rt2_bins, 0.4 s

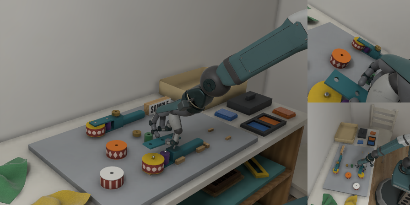R 452 230 901, -4 21 -98, 98 19 0, 16, tips 17 25 107, 18 67 108, 6 45 62. Camera -310 691 1400, 80 -45 -40, -47 -88 4

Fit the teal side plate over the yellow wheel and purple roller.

0 126 128 128 128 128 130 251 128 126 129 128 131 130 128 128 128
